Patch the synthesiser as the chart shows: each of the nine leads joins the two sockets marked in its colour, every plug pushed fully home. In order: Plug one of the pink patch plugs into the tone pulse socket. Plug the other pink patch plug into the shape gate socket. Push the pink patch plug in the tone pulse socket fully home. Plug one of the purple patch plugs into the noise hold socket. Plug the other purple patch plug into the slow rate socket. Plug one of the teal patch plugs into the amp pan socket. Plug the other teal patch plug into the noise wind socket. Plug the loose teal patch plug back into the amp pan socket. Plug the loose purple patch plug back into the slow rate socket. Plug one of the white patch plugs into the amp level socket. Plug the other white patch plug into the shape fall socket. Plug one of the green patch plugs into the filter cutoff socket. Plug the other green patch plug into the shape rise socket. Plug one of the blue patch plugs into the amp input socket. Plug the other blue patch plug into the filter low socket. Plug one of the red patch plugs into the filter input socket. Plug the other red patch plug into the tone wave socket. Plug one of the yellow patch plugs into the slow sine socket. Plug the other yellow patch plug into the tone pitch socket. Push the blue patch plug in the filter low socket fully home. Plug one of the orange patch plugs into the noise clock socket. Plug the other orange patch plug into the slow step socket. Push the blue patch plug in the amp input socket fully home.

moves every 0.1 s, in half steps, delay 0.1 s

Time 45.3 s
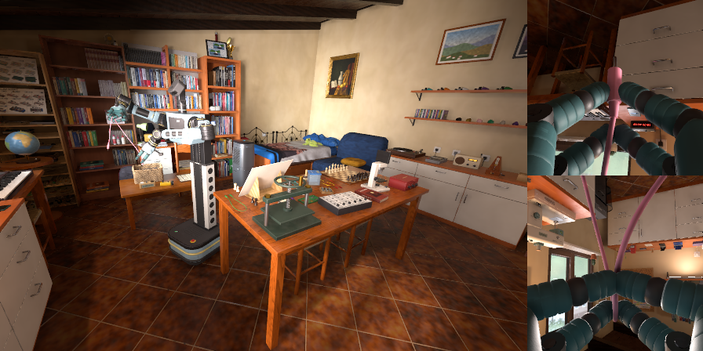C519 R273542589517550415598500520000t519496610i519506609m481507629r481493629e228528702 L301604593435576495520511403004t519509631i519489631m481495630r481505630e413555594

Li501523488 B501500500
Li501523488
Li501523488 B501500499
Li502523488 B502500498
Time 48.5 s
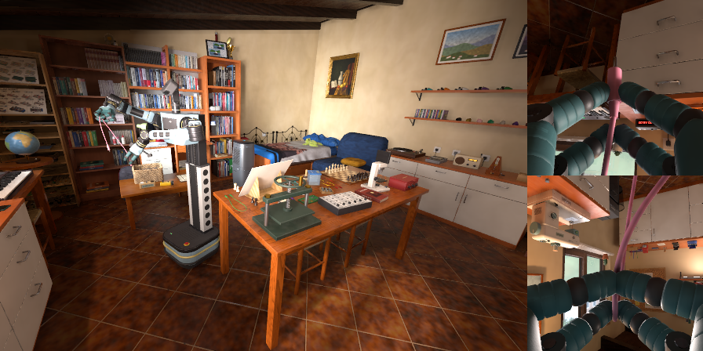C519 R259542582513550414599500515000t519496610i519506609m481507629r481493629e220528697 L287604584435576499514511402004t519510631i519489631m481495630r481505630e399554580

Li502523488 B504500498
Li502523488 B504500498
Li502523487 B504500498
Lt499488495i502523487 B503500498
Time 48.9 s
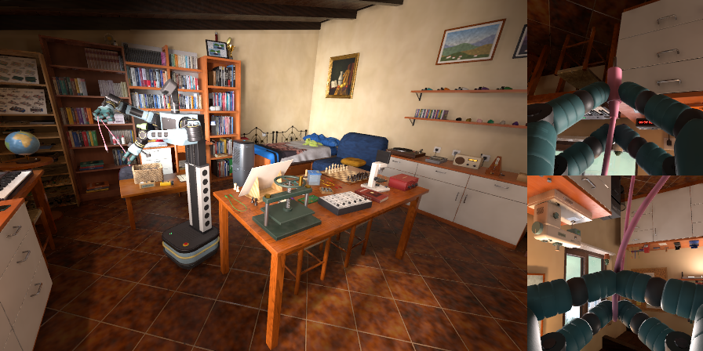C519 R257542581512550414599500514000t519496610i519506609m481507629r481493629e219528696 L286604583435576499514511402004t519510631i519489631m481495630r481505630e398554578

Li502523488 B503500498
Li502523488 B503500498
Li502523488 B503500498
Li502523488
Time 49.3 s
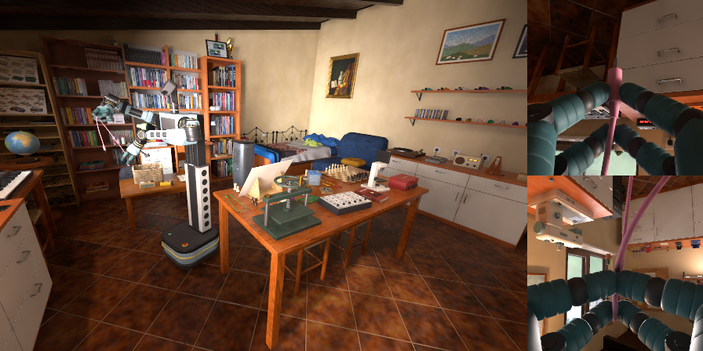C519 R256542580511550414599500513000t519496610i519506609m481507629r481493629e218528696 L284604583435576500513511402005t518510631i519489631m481495630r481505630e396554577

Li502523488 B502500499
Li502523488
Li502523488
Li502523488
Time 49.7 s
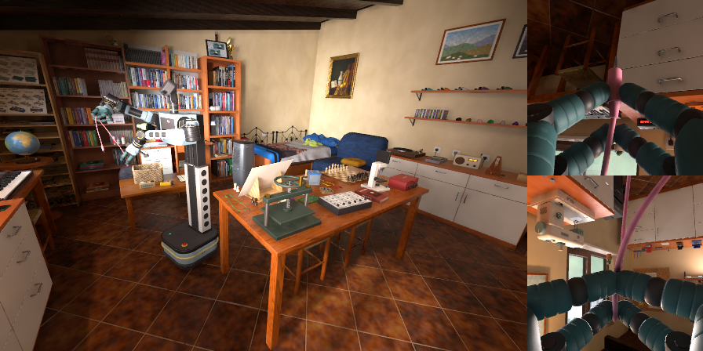C519 R255542580511550414599500513000t519496610i519506609m481507629r481493629e217528696 L283604582435576500513511401005t518510631i519489631m481495630r481505630e395554576

Li502523488 B501500499
Li502523488 B508500496
Li502523488 B520499489
Li502523488 B531499483
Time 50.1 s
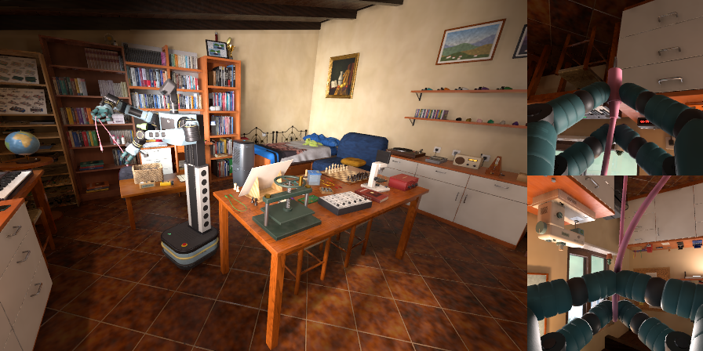C519 R254541580511550414599501513000t519496610i519506609m481507629r481493629e217528695 L283603582435576500513511401005t518510631i519489631m481495630r481505630e394555575

Lt501487494i501523488 B536499480
Li501523488 B534499482
Li501523488 B525499487
Li501523488 B512500493
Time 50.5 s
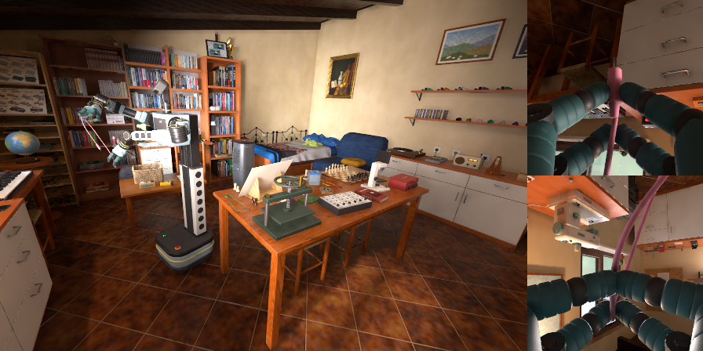C519 R238543572506550414600500507000t519496610i519506609m481507629r481493629e208528691 L267604573435576504507511401005t519510631i519489631m481495630r481505630e379555561

Li501523488 B508504493
Li501523488 B514512487
Li501523488 B526520477
Li501523488 B537526469
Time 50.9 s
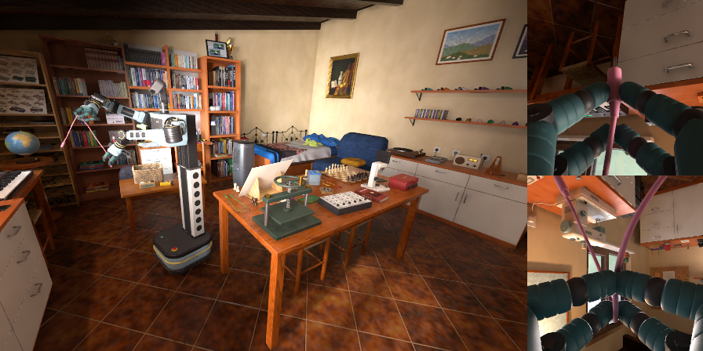C519 R235540573504549413600501505000t519496610i519506609m481507629r481493629e206528689 L263602572435576505505510401004t519510631i519489631m481495630r481505630e374554554

Li501523488 B545531463
Li501523488 B549535459
Li502523488 B551535457
Li502523488 B549534458
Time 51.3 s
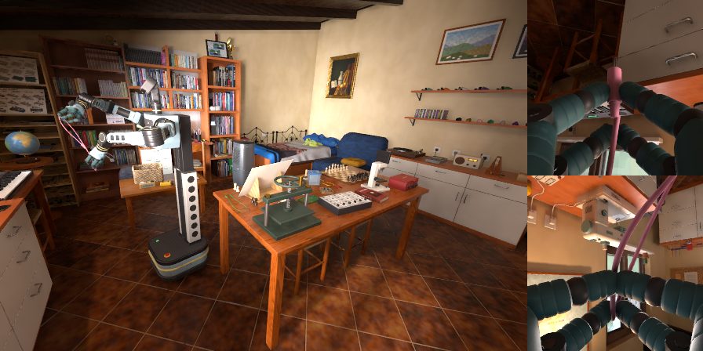C519 R220542558495550414600500494000t519496610i519506609m481507629r481493629e206528679 L248604555436576512494511401004t519510631i519489631m481495630r481505630e357555528

Li502523488 B544531462
Li502523488 B536526468
Li502523488 B527519476
Li502523488 B516511486
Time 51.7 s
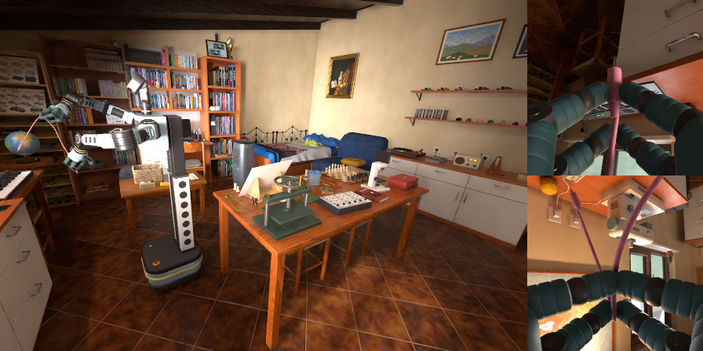C519 R205542548485550415599500483000t519496610i519506609m481507629r481493629e204528671 L232604542438576520483511402004t519510631i519489631m481495630r481505630e337554503

Li502523488 B506505495
Li502523488 B501503500
Lt499487494i502523488 B499506501
Li502523488 B499511500
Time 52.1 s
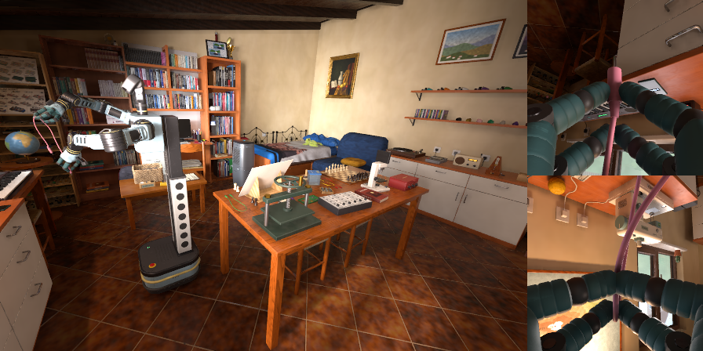C519 R201542547483550415598500480000t519496610i519506609m481507629r481493629e203528669 L229603540438576521481511403004t519510631i519489631m481495630r481505630e333554497

Li502523488 B500515500
Li502523488 B501519500
Li502523488 B500523501
Li502523488 B500527501
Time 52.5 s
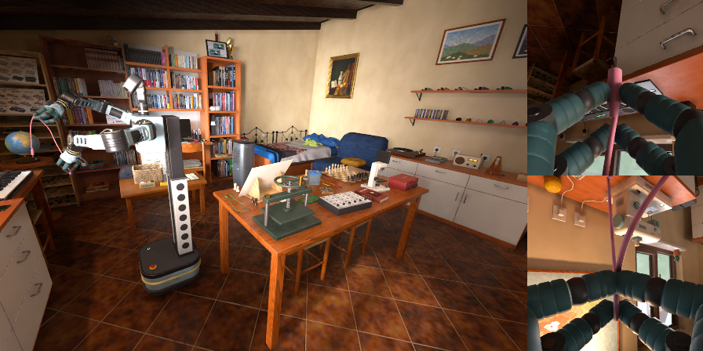C519 R204542541483550415598500480000t519496610i519506609m481507629r481493629e206528663 L232604534438576521481511403004t518510631i519489631m481495630r481505630e336555492

Li502523488 B500530500
Li502523488 B500533500
Li502523488 B500537500
Li501523488 B500541501
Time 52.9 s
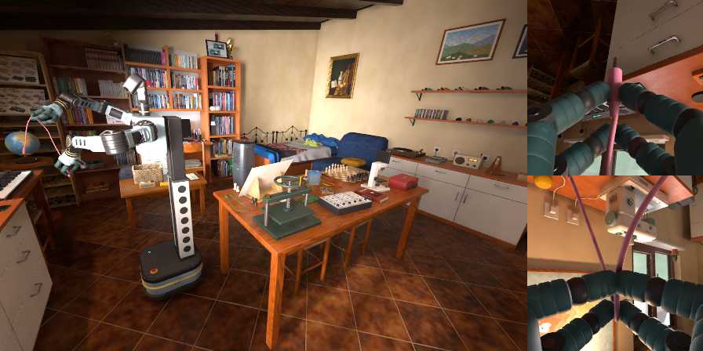C519 R212542531483550415598500481000t519496610i519506609m481507629r481493629e213528653 L239604524438576521481511402004t518510631i519489631m481495630r481505630e343554482

Li501523488 B500544501
Li501523488 B500547500
Li501523488 B500550500
B500553501
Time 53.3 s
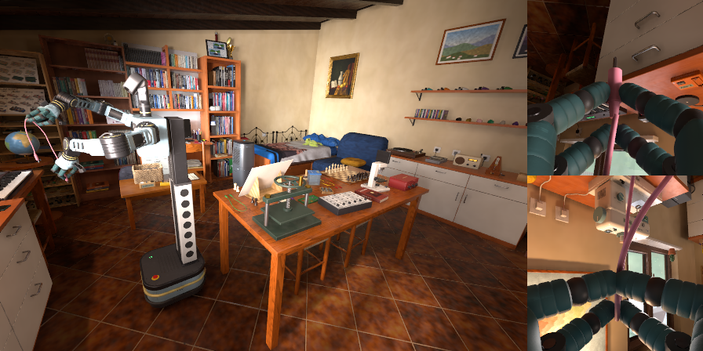C519 R222542515483550415598500481000t519496610i519506609m481507629r481493629e223528637 L249604508438576521481511402004t518510631i519489631m481495630r481505630e353554467

B500556501
B500559500
B500561500
B500562501
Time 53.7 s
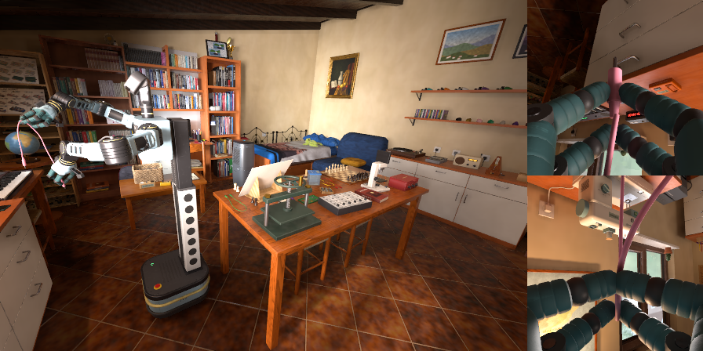C519 R235542496483550415598500481000t519496610i519506609m481507629r481493629e236528617 L263604489438576520481511402004t518510631i519489631m481495630r481505630e367554447

B500564501
B500566501
B500568501
B500569501
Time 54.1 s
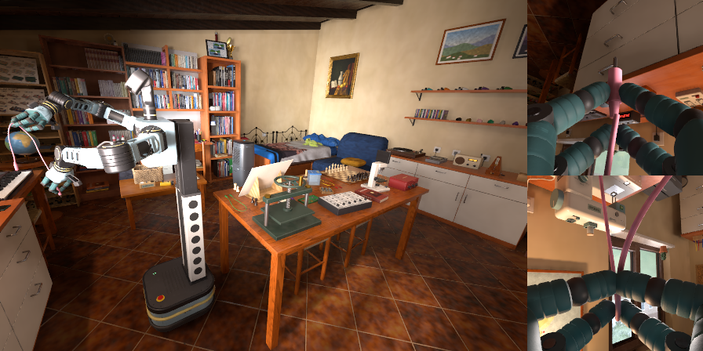C519 R250542473483550415598500481000t519496610i519506609m481507629r481493629e252528594 L278604466438576520481511402004t518510631i519489631m481495630r481505630e382554425

B500570501
B500570500
B500571500
B500571501
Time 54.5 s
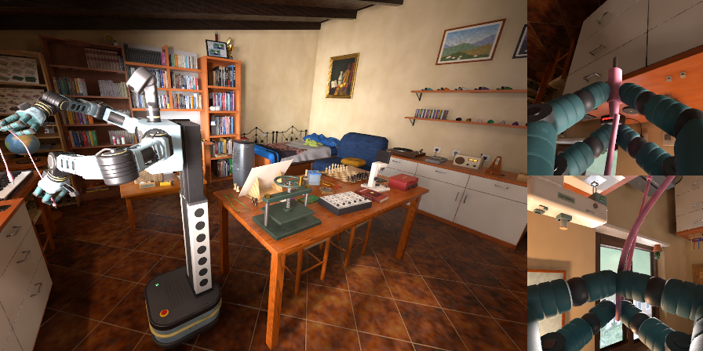C519 R267542448484550415598500481000t519496610i519506609m481507629r481493629e268528570 L295604441438576520481511402004t518510631i519489631m481495630r481505630e399554400

B500571501
B500571501
B500572501
B499571501
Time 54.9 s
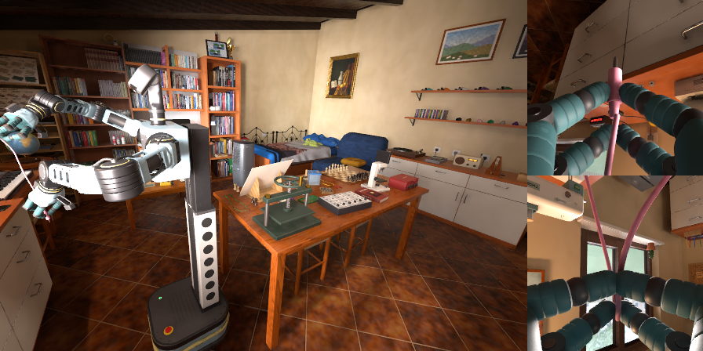C519 R284542422484550415598500481000t519496610i519506609m481507629r481493629e285528544 L312604416438576520482511402004t518510631i519489631m481495630r481505630e416554375

B500570500
B500568500
B500567501
B500566501
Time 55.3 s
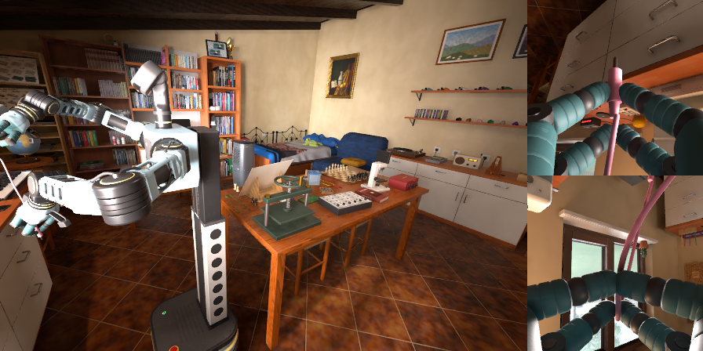C519 R302542397484550415598500482000t519496610i519506609m481507629r481493629e302528519 L329604391438576520482511402004t518510631i519489631m481495630r481505630e433554350

B500565501
B500563501
B500560501
B500558500
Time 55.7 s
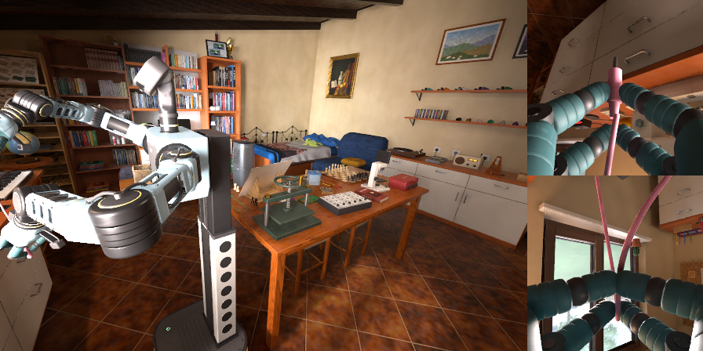C519 R317542374484550415598500482000t519496610i519506609m481507629r481493629e317528496 L345604368438576520482511402004t518510631i519489631m481495630r481505630e450554328

B500555500
B500553500
B500550501
B500547501
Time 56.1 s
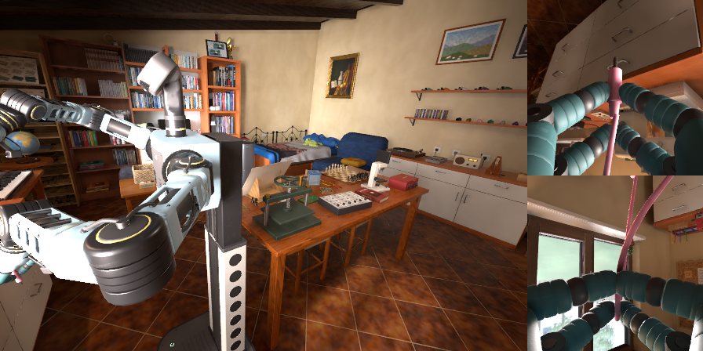C519 R331542355484550415598500482000t519496610i519506609m481507629r481493629e331528477 L359604348438576520482511402004t518510631i519489631m481495630r481505630e463554308

B500544501
B500541500
B500537500
B500533500
